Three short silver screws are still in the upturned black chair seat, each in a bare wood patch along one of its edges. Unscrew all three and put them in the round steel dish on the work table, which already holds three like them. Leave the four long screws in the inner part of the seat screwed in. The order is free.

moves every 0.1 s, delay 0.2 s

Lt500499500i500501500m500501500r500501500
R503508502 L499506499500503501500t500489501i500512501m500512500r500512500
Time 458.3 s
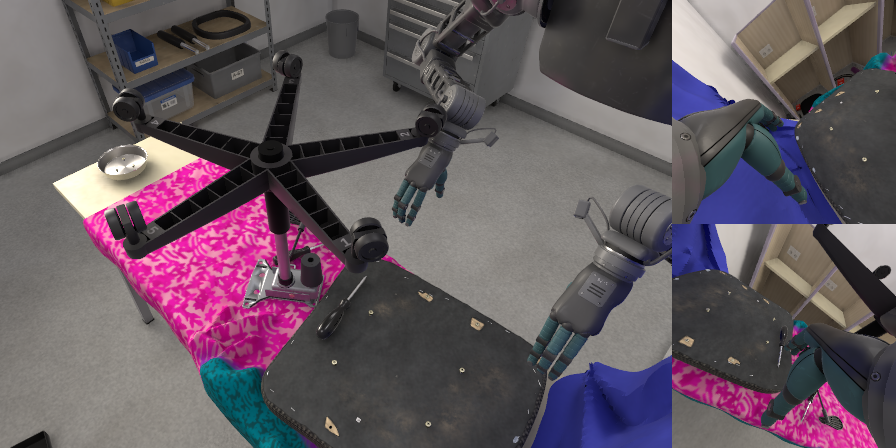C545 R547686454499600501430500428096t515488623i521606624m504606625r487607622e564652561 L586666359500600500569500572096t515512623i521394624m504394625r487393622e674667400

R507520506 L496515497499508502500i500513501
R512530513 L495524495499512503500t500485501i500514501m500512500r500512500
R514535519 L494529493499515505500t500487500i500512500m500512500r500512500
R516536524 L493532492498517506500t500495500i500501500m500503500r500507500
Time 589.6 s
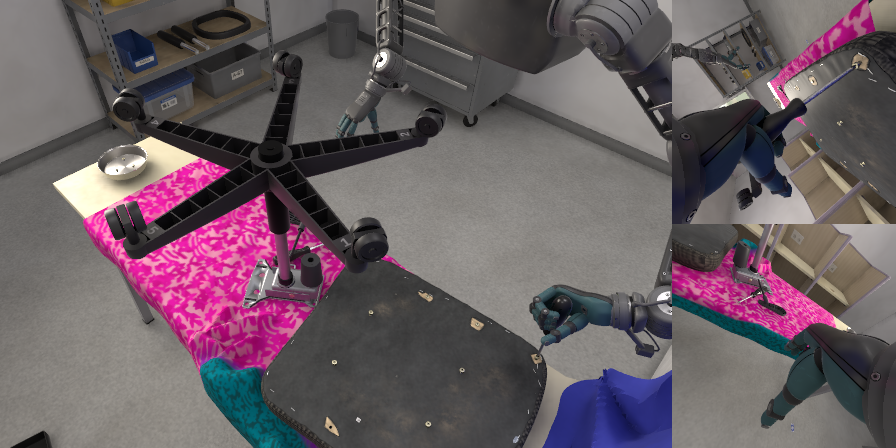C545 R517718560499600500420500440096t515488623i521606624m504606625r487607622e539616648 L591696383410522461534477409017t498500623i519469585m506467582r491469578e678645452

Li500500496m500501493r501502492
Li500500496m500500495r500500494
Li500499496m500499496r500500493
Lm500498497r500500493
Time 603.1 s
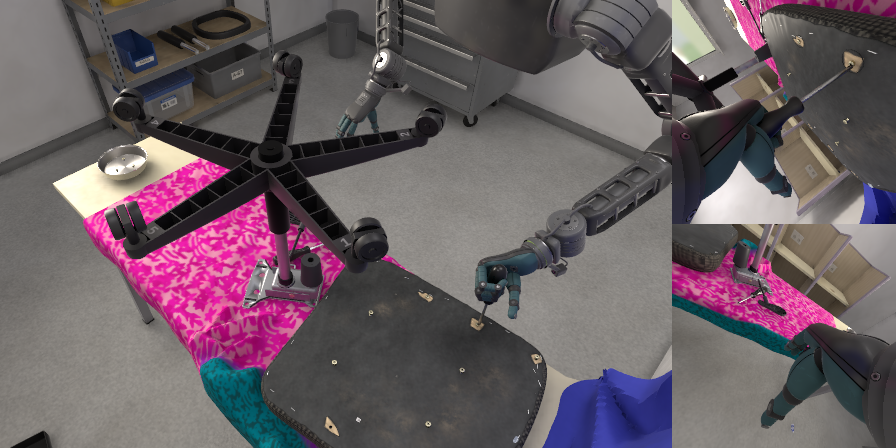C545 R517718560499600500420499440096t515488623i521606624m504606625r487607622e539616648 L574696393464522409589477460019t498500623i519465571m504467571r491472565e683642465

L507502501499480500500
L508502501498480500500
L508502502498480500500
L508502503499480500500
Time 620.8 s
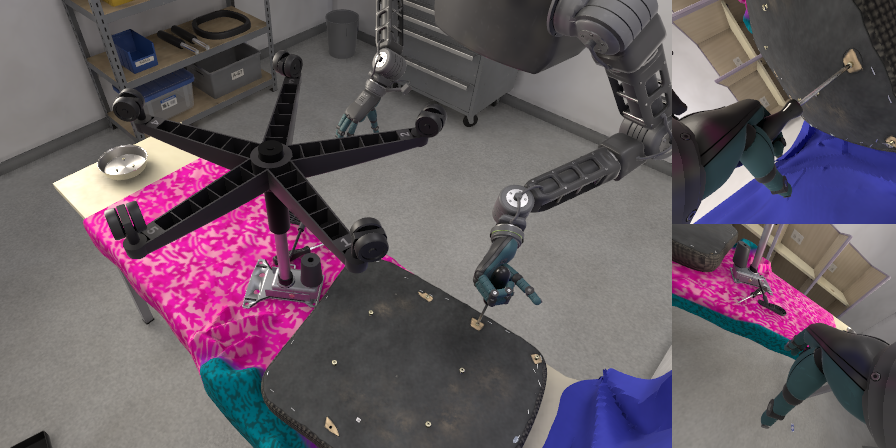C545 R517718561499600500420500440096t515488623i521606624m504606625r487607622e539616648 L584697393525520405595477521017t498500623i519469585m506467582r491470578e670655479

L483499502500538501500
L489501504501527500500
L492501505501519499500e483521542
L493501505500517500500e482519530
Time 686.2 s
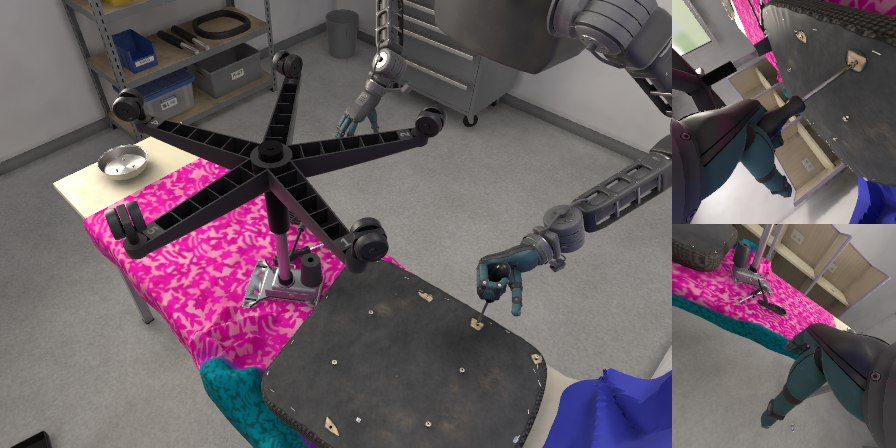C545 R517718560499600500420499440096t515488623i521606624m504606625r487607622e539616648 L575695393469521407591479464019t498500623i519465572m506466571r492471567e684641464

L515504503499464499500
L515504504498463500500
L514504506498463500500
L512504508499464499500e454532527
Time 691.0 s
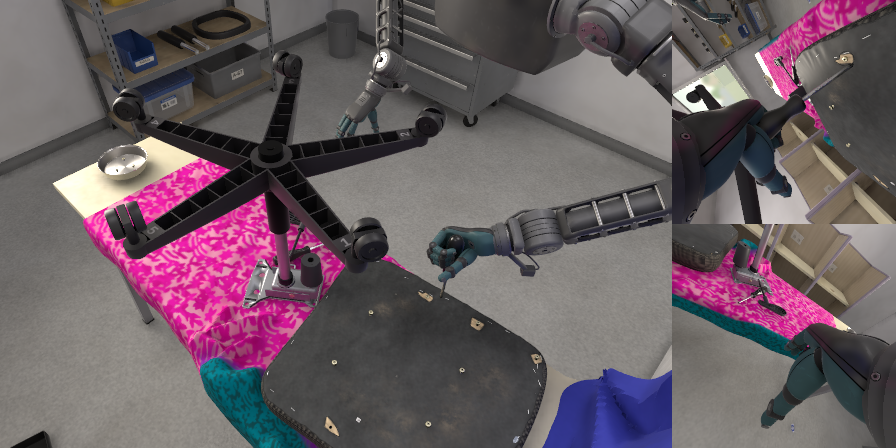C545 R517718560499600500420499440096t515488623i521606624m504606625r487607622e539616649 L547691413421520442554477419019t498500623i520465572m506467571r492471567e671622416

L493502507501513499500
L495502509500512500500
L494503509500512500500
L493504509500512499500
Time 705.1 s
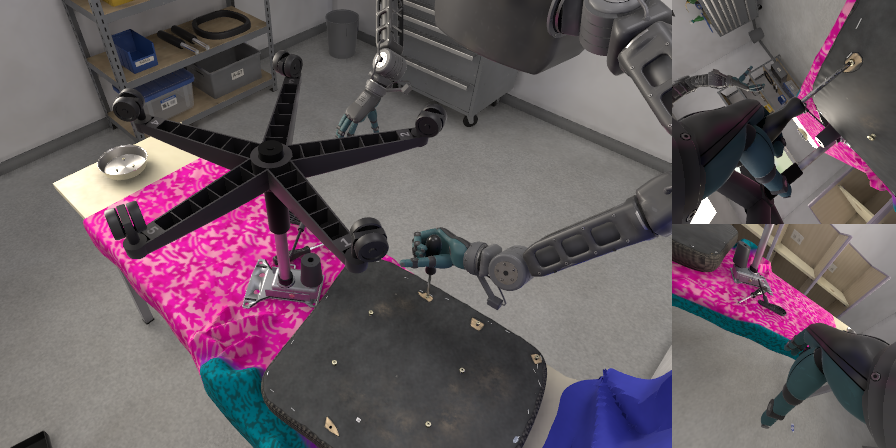C545 R517718560499600500420499440096t515488623i521606624m504606625r487607622e539616649 L537697429402520504491477403017t498500623i519469585m505467582r491470578e638608394

hold
hold
hold
Li500500498m500500498r500499498
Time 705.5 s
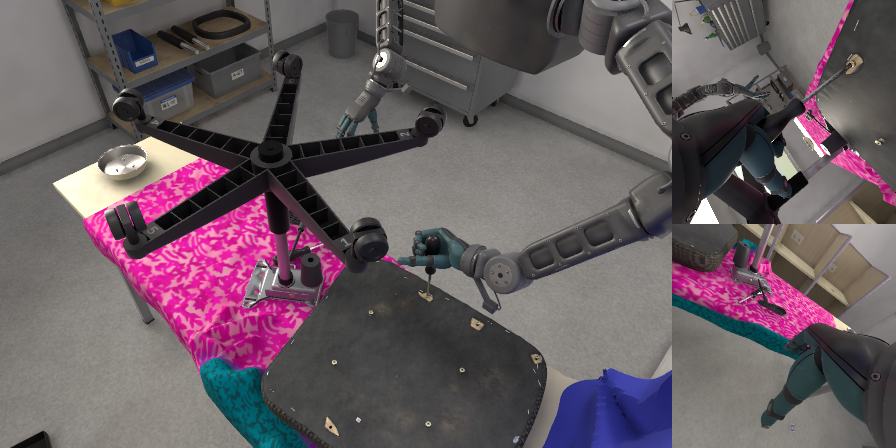C545 R517718560499600500420500440096t515488623i521606624m504606625r487607622e539616649 L537697430403521509486478403017t498500623i519469585m505467582r491470578e634607393

Li500500496m500502492r501502492
Li500500496
Li500500496m500501493r501501493
Li500499496m500499496r500500494
Lm500498497r500500494
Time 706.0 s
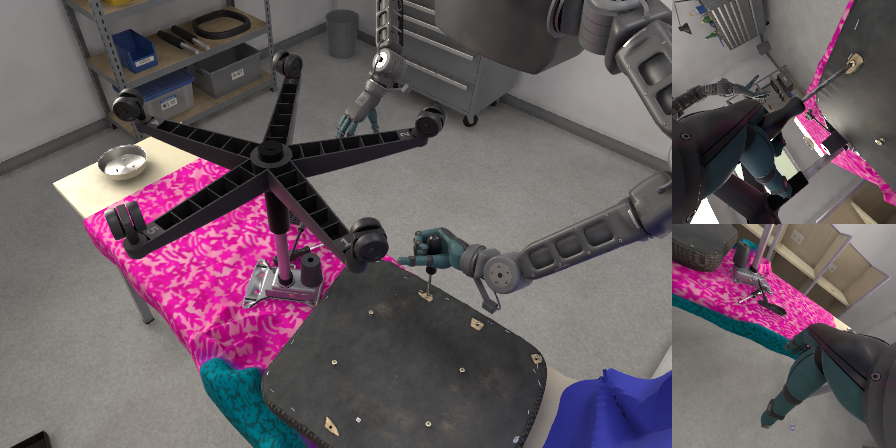C545 R517718560499600500420500440096t515488623i521606624m504606625r487607622e539616649 L537697430403521509486478403017t498500623i519469582m505468576r491471572e634607393

Li500499497m500498497r499500493
Li500499497m500498497
Li500499497m500498497
Li500499497m500499496
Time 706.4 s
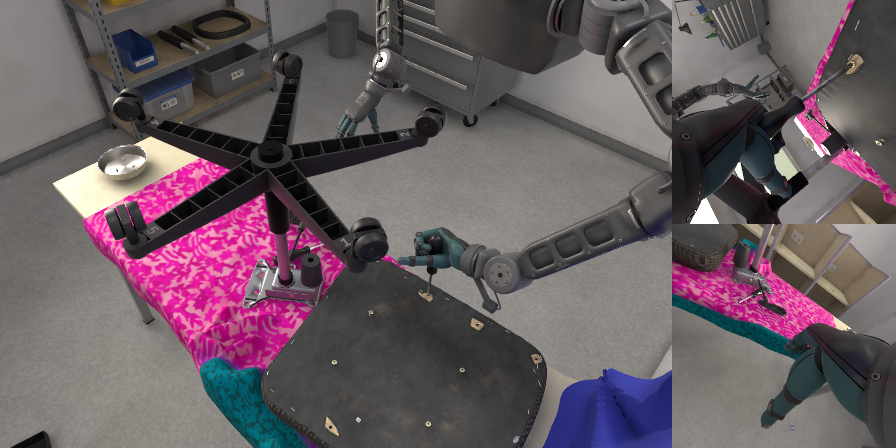C545 R517718560499600500420500440096t515488623i521606624m504606625r487607622e539616649 L537697430403521509486478403017t498500623i519468577m505467572r491472568e634607393

Li500498497
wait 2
L499500494499486501500i500498497
L500500488499472501500
L504501487499470500500
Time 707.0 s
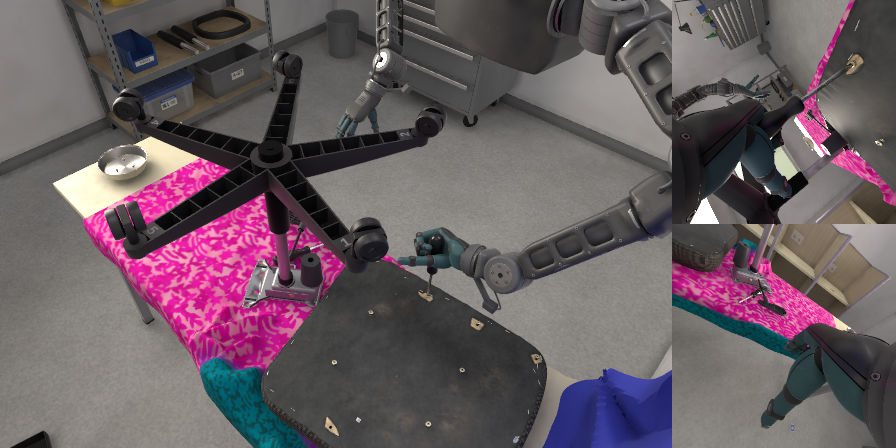C545 R517718560499600500420500440096t515488623i521606624m504606625r487607622e539616649 L537697430403521509486478403019t498500623i519466573m505467571r491472567e634607393

L504501488499474500500
L504501489500475501500
L506501490500474501500e521516513
L507501490499473501500e517518513
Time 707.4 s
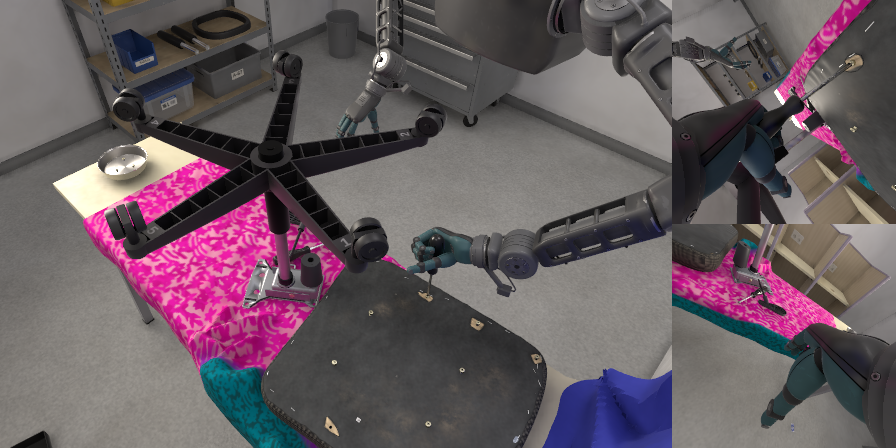C545 R517718560499600500420500440096t515488623i521606624m504606625r487607622e539616649 L537697424407521471524477406019t498500623i519465572m505467571r491472567e646612397

L509501490499471501500e510518511
L510501489499468500500
L512502490499465500500
L513502492499464500500
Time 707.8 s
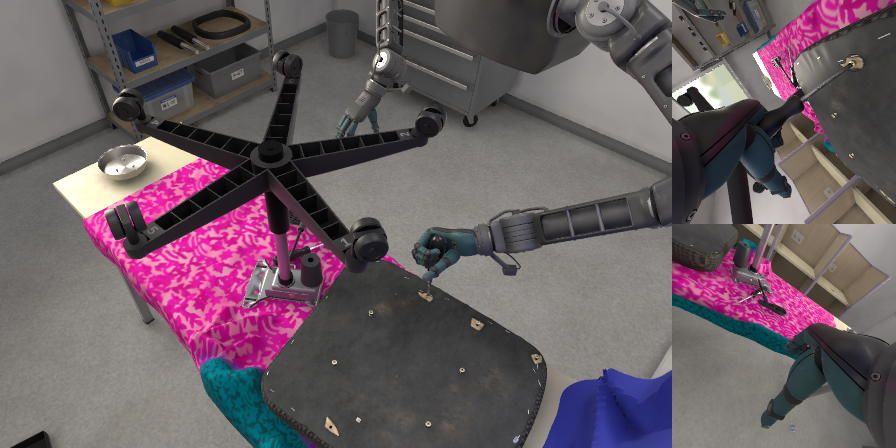C545 R517719560499600500420500440096t515488623i521606624m504606625r487607622e539616648 L541696418425520437559478422019t498500623i519465572m505467571r491472567e653619402

L515502494499464500500
L515502496499464500500
L515502499499465501500
L515502501498465501500
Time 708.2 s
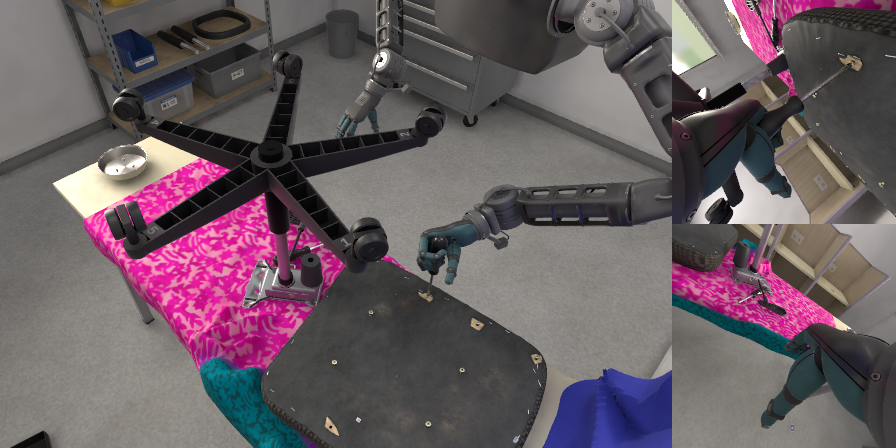C545 R517718560499600500420500440096t515488623i521606624m504606625r487607622e539616648 L547696413465521409589478461019t498500623i519465572m505467571r491472567e650629406

L516502502498464500500e474537522
L515502504499464500500
L511501505498473500500
L505501504498487500500
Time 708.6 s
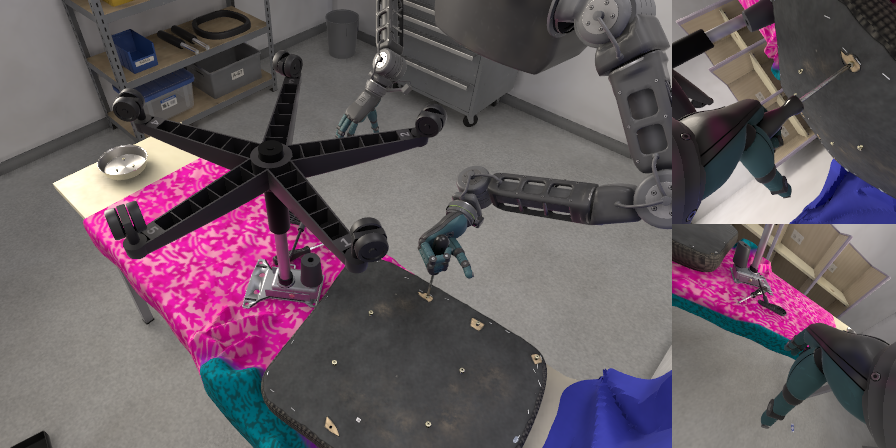C545 R517718560499600500420500440096t515488623i521606624m504606625r487607622e539616648 L556697412514522403597478509019t498500623i519465572m505467571r491472567e642644414

hold
hold
Li500501500m500500499r500500499
Li500501504m500499507r500499507
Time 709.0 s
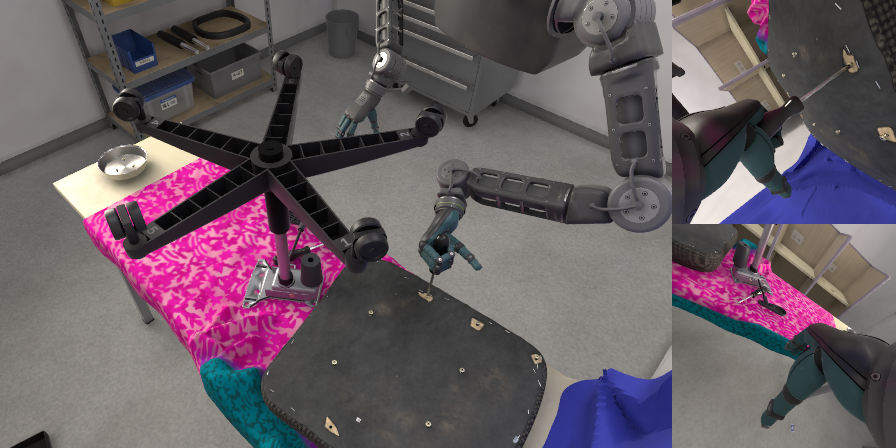C545 R517718560499600500420499440096t515488623i521606624m504606625r487607622e539616648 L560697413537522410592477532019t497500623i519465572m505467571r491472567e637650419

Lm500498508r500499508
Li501500505m501498508r500498508
Li501500505m500500505r500499506
Li500501503m500503502r500502503
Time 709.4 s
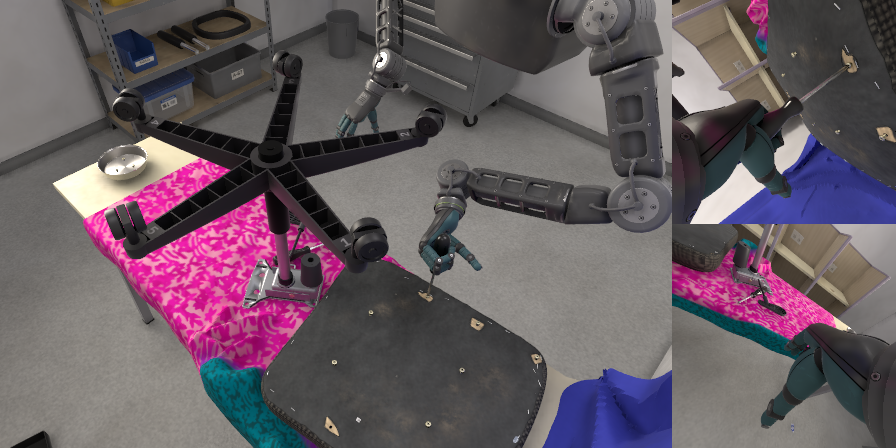C545 R517718560499600500420499440096t515488623i521606624m504606625r487607622e539616649 L560697414537522410592477532019t498500623i519466575m505466577r491471572e637651419

Li499502502m500503502r500502502
Li499502502m500501501r501500500
hold
Li500501503r500498500
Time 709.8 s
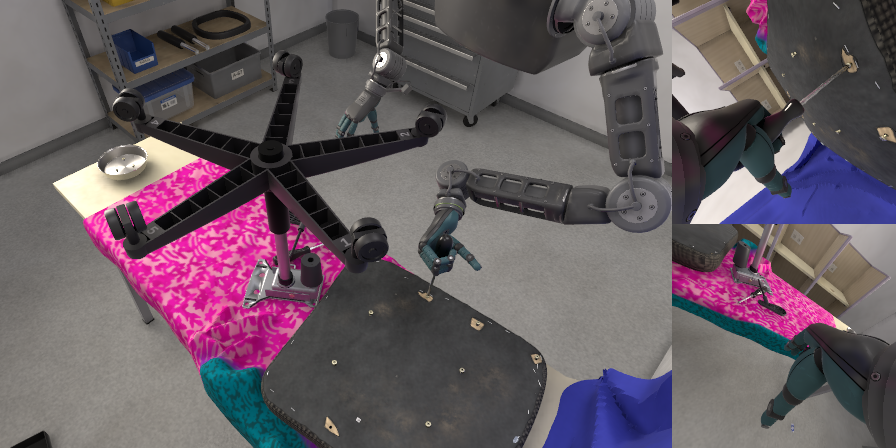C545 R517718560499600500420500440096t515488623i521606624m504606625r487607622e539616649 L560697414537521409592478532018t498500623i520467580m505468582r491472578e636651419

Li500501503m500499500
Li500501503
hold
L499500499500503500500
L493500497500519500500
L486500495500536499500
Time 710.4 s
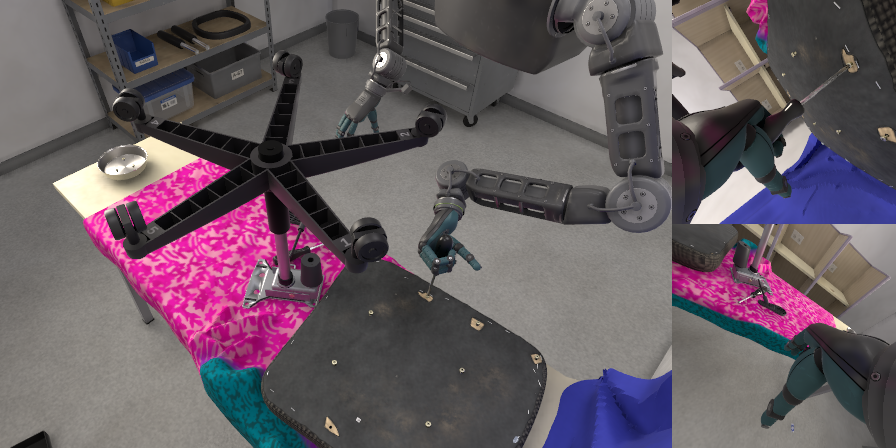C545 R517718560499600500420500440096t515488623i521606624m504606625r487607622e539616648 L560697413537521409592478532017t497500623i519469585m505467582r491470578e636651419

L483500497500544499500
L481500500500546500500
L480499505501547500500
L482500507501547499500e517455481
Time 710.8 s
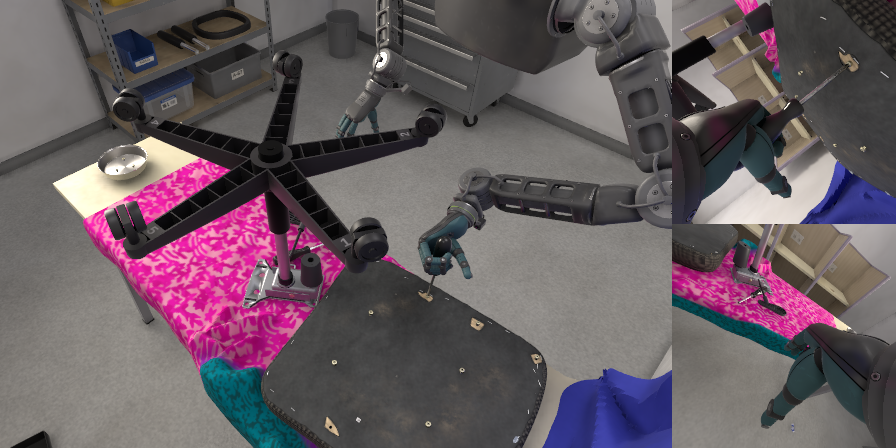C545 R517718560499600500420500440096t515488623i521606624m504606625r487607622e539616649 L553697412496520402597477491017t497500623i519469585m505467582r491470578e645639411

L486500509501541499500
L489500509500535500500
L491500511500532500500e499479491
L493501509500529499500e492481489
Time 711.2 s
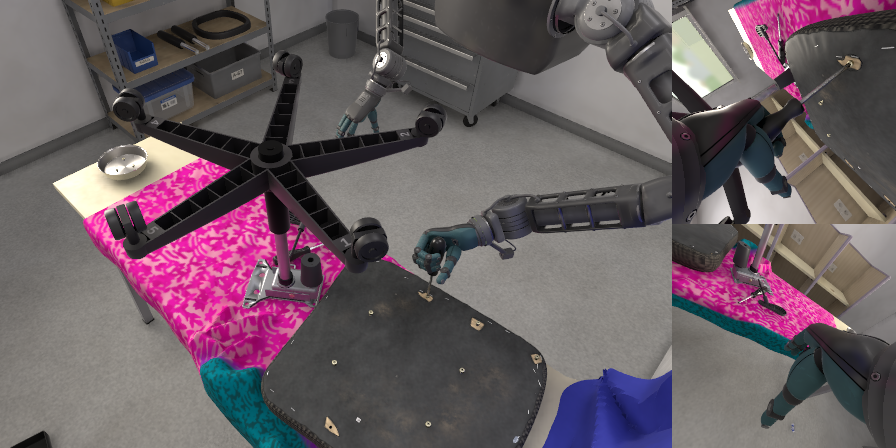C545 R517718560499600500420500440096t515488623i521606624m504606625r487607622e539616649 L544696415443520421576477439017t498500623i519469585m505467582r491470578e652622404

L494500507500527499500e487483489
L495500509500525499500e483485489
L495499510500526500500e478486488
L495500512501528500500
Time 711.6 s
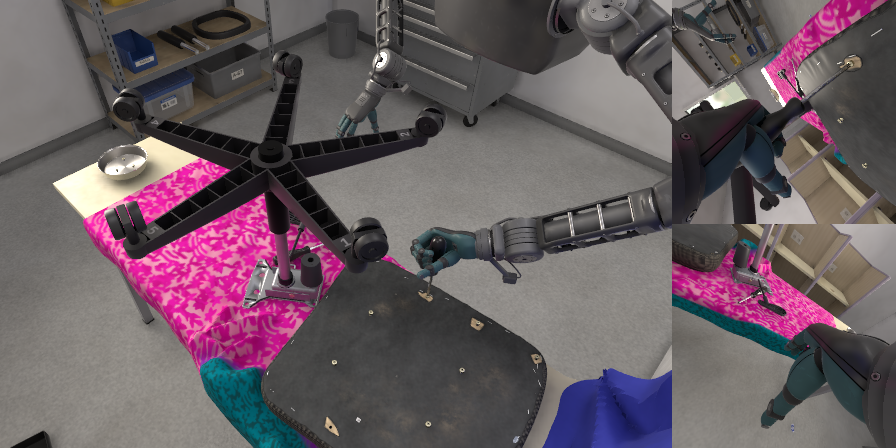C545 R517718560499600500420499440096t515488623i521606624m504606625r487607622e539616648 L539696421412520458538477410017t497500623i519469585m505467582r491470578e650614400

L497500514501530499500
L498500512500527499500
L499500507500515499500
L500500503
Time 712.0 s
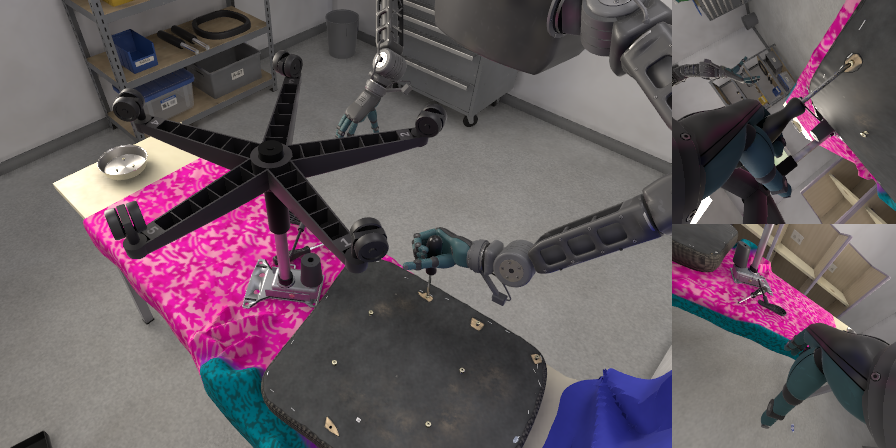C545 R517718560499600500420499440096t515488623i521606624m504606625r487607622e539616649 L537696428402520496499477403017t497500623i519469585m505467582r491470578e640609395

L501500502500501500500
hold
hold
L500500500
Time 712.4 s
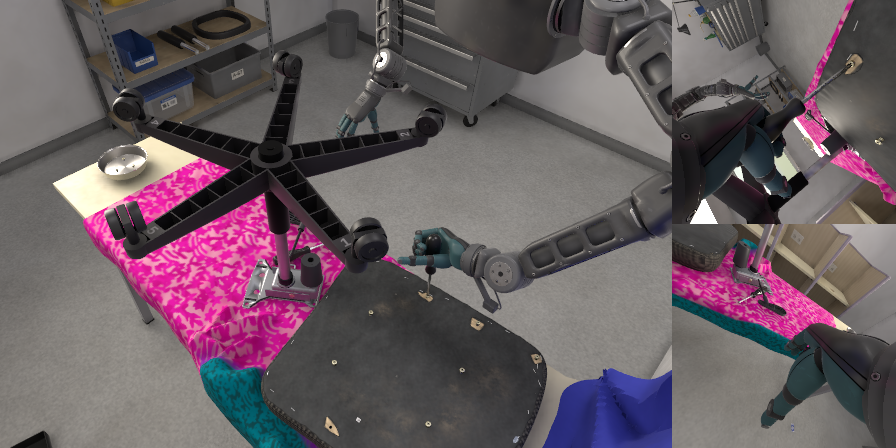C545 R517718560499600500420500440096t515488623i521606624m504606625r487607622e539616649 L537697430403521509486477404017t498500623i519469585m505467582r491470578e635608393

Li500500496m500502492r501502492
hold
Li500500496r500502492
Li500500496m500499496r500500495
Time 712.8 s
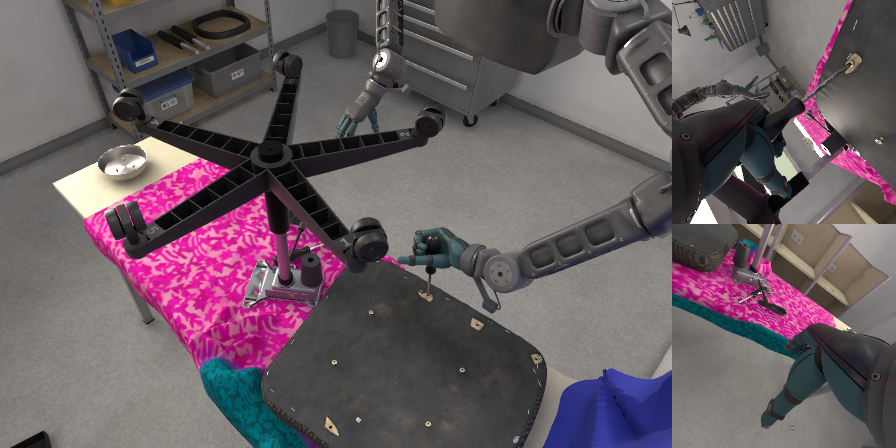C545 R517718560499600500420499440096t515488623i521606624m504606625r487607622e539616649 L537697430403521510486477404017t497500623i519469583m505468578r491471574e635608393

Lm500498497r500500495
Li500499497m500498497r500499495
Li500499497m500498497
Lm500499496
Li500499497r500499497
Li500499497
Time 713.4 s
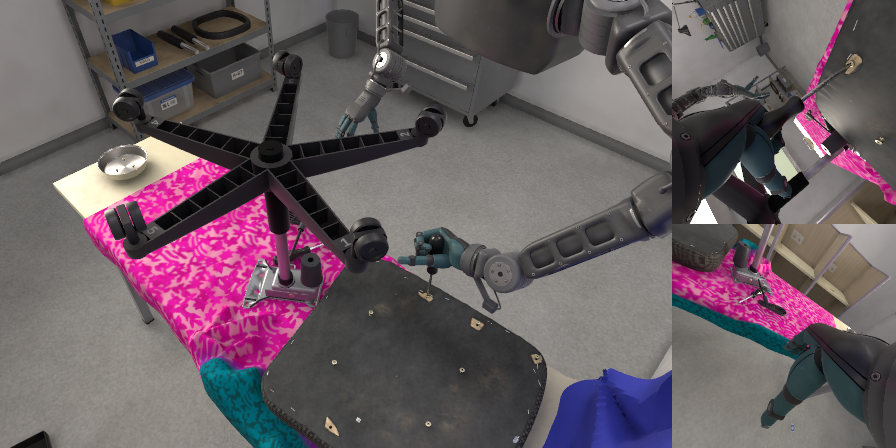C545 R517718560499600500420500440096t515488623i521606624m504606625r487607622e539616649 L537697430403521510486477404018t497500623i519468577m505467572r491472567e635608393

Li500498497
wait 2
L500500494500485501500
L500501488500472501500
L504502487500470500500
L504501488500474500500
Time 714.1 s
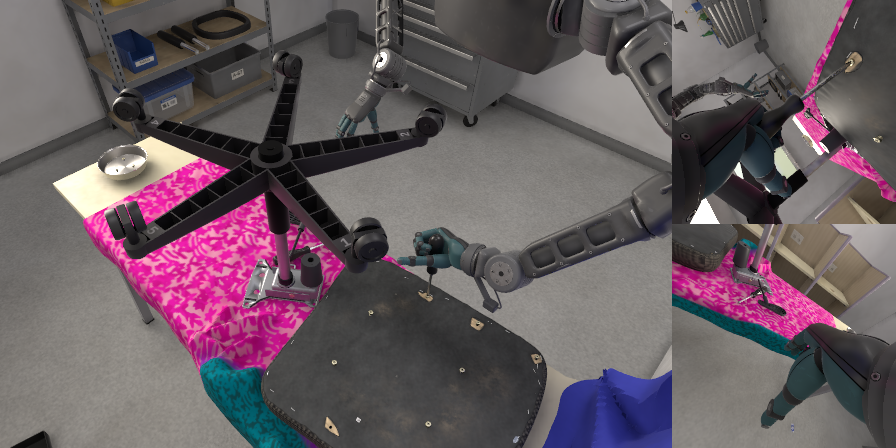C545 R517718560499600500420499440096t515488623i521606624m504606625r487607622e539616649 L536696429402520502494477403019t498500623i519466573m505467572r491471567e638609394

L505501490500475500500
L506502491500475501500
L507502491499475501500e516517513
L508501490499472501500e513519513
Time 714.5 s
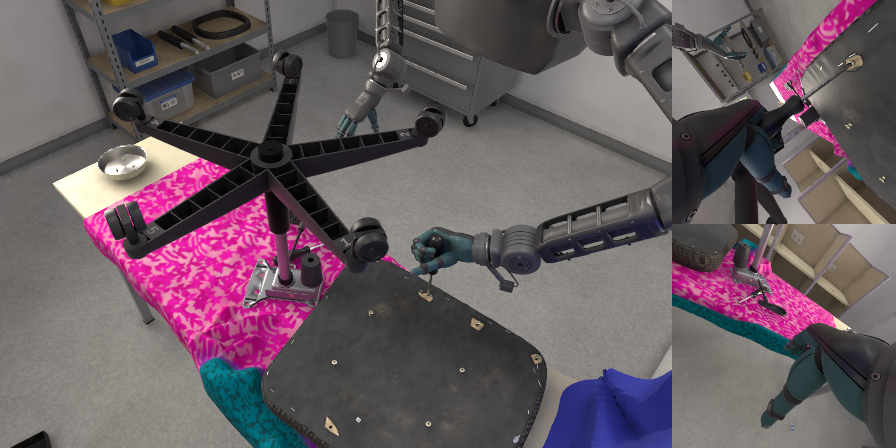C545 R517718560499600500420500440096t515488623i521606624m504606625r487607622e539616649 L538696422409521463532478408019t497500623i519466573m505467572r491471567e649613399

L511502491500468500500
L511502491500465500500
L513502492499464500500
L515502494499464500500
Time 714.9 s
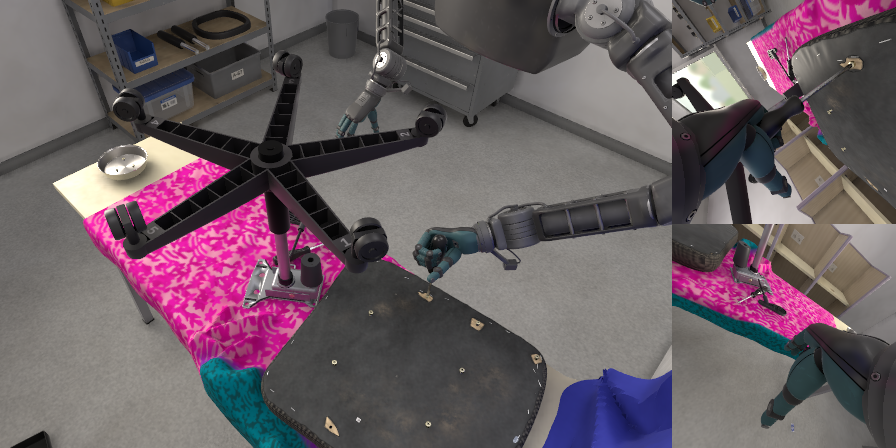C545 R517719560499600500420500440096t515488623i521606624m504606625r487607622e539616648 L541696418427520435562478424019t498500623i519466573m505466571r491471567e653620404

L516502496499464500500
L515502498498464501500
L515502500498464501500e477539520
L516502502498464500500e475538522
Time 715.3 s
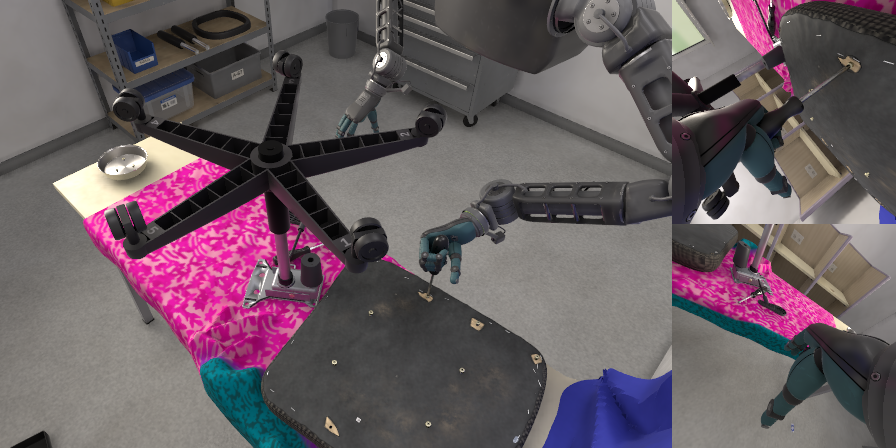C545 R517718560499600500420500440096t515488623i521606624m504606625r487607622e539616648 L550696412475522406593478470019t498500623i519466573m505467571r491471567e649632408

L515501504498464500500e473537525
L512501505498471500500
L506501504498484500500
L503501501498494500500
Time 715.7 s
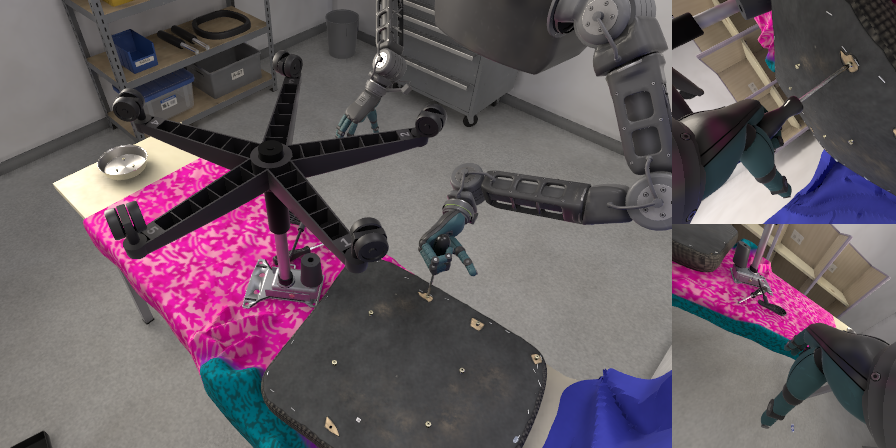C545 R517718560499600500420499440096t515488623i521606624m504606625r487607622e539616648 L558697412524522406595477519019t498500623i519466573m505467571r491471567e640647417

hold
hold
Li500501503m500499506r500499507
Li500501504m500498508
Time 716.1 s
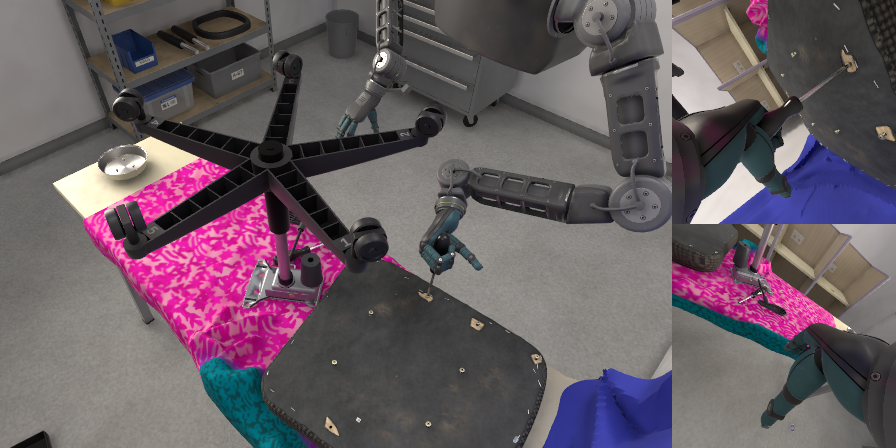C545 R517718560499600500420499440096t515488623i521606624m504606625r487607622e539616648 L560697413537522410592477532019t498500623i519466573m505467571r491471567e638651420

Li501500505m500498508r500498508
Li500501504m500499506r500498507
Lm500502502r500501504
Li500502503m500503502
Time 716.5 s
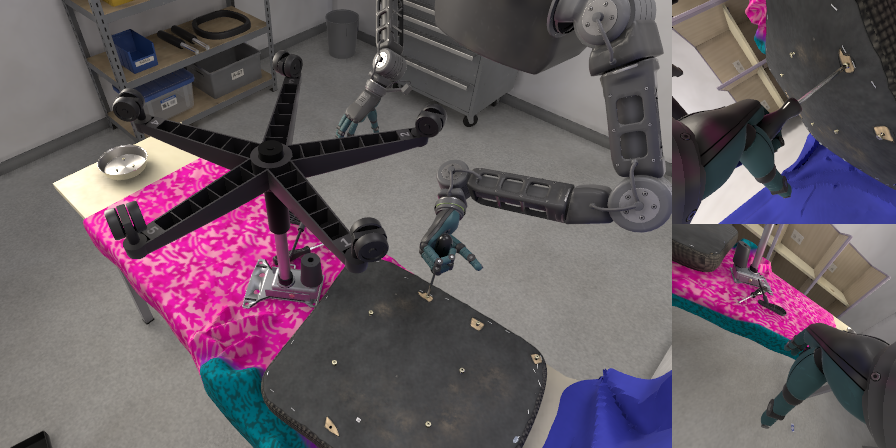C545 R517718560499600500420500440096t515488623i521606624m504606625r487607622e539616649 L561697414537521410592477533019t498500623i519467577m505465579r491470574e637651420

Li500501503r500501500
Li500501503m500501501
Li500501503
Li500501503
Lm501499500r500499499
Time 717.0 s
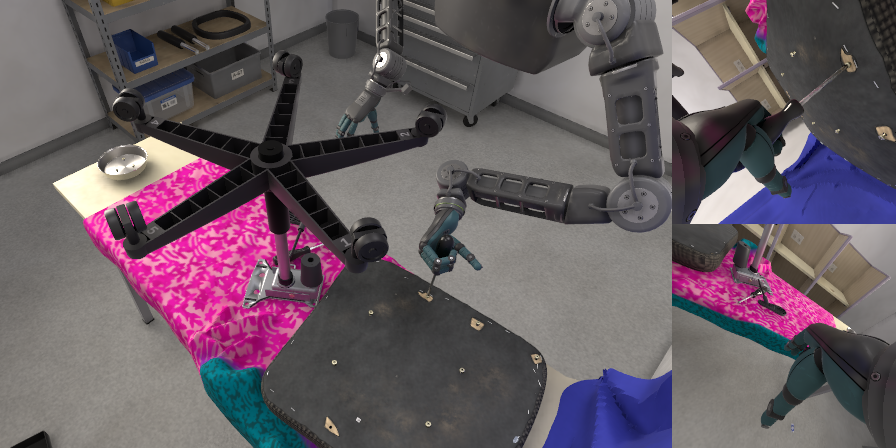C545 R517718560499600500420500440096t515488623i521606624m504606625r487607622e539616648 L560697414538521410592477533017t498500623i519469583m505468582r491471578e637651420

hold
L498500500500503500500
L492500498500517500500
L486500495500532500500
L484500496500540500500
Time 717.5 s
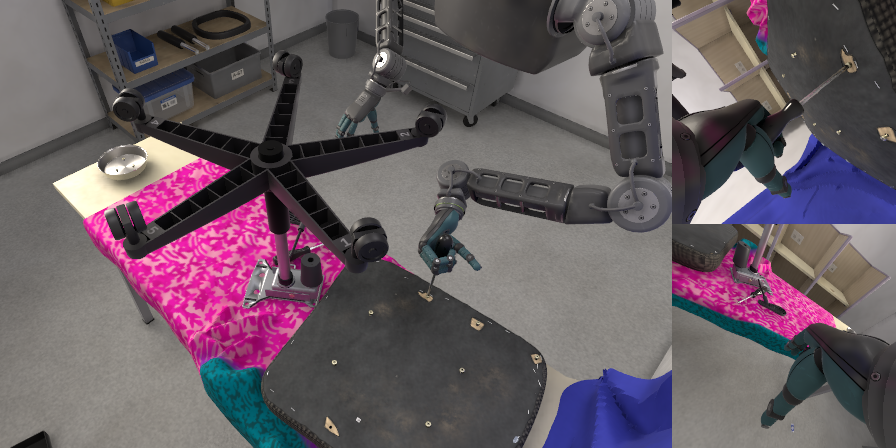C545 R517718560499600500420499440096t515488623i521606624m504606625r487607622e539616649 L559697414533521408593478529017t497500623i519469585m506467582r491470577e637651420

L483500499500542500500
L482500503501543500500
L483500505501543499500
L484499508500543500500
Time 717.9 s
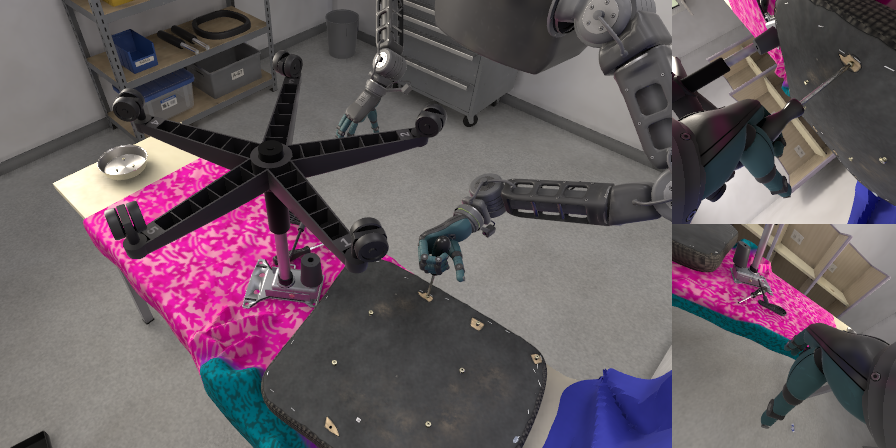C545 R517718560499600500420499440096t515488623i521606624m504606625r487607622e539616648 L550697413478520405594478474017t498500623i519469585m506467582r491470577e647637410

L486499510500541500500e507469488
L490501510501535499500e499474488
L492501508500529499500e494480489
L494500508500526499500e490484490
